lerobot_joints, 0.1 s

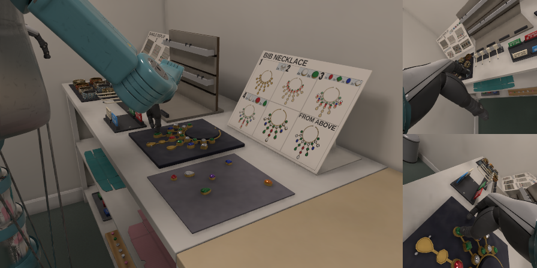R joints 29 35 -40 86 64 -56 -39, 461 -182 37, 0 0 -100, 49 87 0, 14, tips 15 26 125, 15 67 125, 7 43 74. L joints 8 39 -1 143 32 -101 32, 371 283 239, 0 0 -100, -100 0 0, 96, tips 15 12 123, 21 -106 124, 4 -106 125. Torso joints 399. Base. Camera -297 -807 418, 80 47 -39, 51 -86 0
{"right_j1.pos": 28.6, "right_j2.pos": 34.7, "right_j3.pos": -39.6, "right_j4.pos": 85.8, "right_j5.pos": 64.2, "right_j6.pos": -56.0, "right_j7.pos": -39.1, "right_grip.pos": 14, "right_thumb_x.pos": 15.2, "right_thumb_y.pos": 26.3, "right_thumb_z.pos": 124.5, "right_index_x.pos": 15.5, "right_index_y.pos": 66.8, "right_index_z.pos": 125.3, "right_middle_x.pos": 6.6, "right_middle_y.pos": 43.4, "right_middle_z.pos": 74.0, "left_j1.pos": 7.8, "left_j2.pos": 39.5, "left_j3.pos": -1.3, "left_j4.pos": 143.0, "left_j5.pos": 32.1, "left_j6.pos": -100.6, "left_j7.pos": 31.8, "left_grip.pos": 100, "left_thumb_x.pos": 15.2, "left_thumb_y.pos": 12.0, "left_thumb_z.pos": 123.1, "left_index_x.pos": 21.2, "left_index_y.pos": -105.7, "left_index_z.pos": 124.2, "left_middle_x.pos": 4.1, "left_middle_y.pos": -106.2, "left_middle_z.pos": 125.3, "t1.pos": 399.2, "forward.pos": 0.0, "left.pos": 0.0, "turn_left.pos": 0.0}

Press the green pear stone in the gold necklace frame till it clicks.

{"right_j1.pos": 28.4, "right_j2.pos": 34.5, "right_j3.pos": -39.7, "right_j4.pos": 85.1, "right_j5.pos": 64.3, "right_j6.pos": -55.6, "right_j7.pos": -39.7, "right_grip.pos": 14, "right_thumb_x.pos": 15.1, "right_thumb_y.pos": 26.7, "right_thumb_z.pos": 124.6, "right_index_x.pos": 15.4, "right_index_y.pos": 66.4, "right_index_z.pos": 125.3, "right_middle_x.pos": 6.6, "right_middle_y.pos": 43.5, "right_middle_z.pos": 73.7, "left_j1.pos": 8.0, "left_j2.pos": 39.5, "left_j3.pos": -1.4, "left_j4.pos": 142.9, "left_j5.pos": 32.1, "left_j6.pos": -100.6, "left_j7.pos": 31.8, "left_grip.pos": 100, "left_thumb_x.pos": 15.1, "left_thumb_y.pos": 12.0, "left_thumb_z.pos": 123.1, "left_index_x.pos": 21.2, "left_index_y.pos": -105.7, "left_index_z.pos": 124.2, "left_middle_x.pos": 4.1, "left_middle_y.pos": -106.2, "left_middle_z.pos": 125.3, "t1.pos": 398.9, "forward.pos": 0.0, "left.pos": 0.0, "turn_left.pos": 0.0}
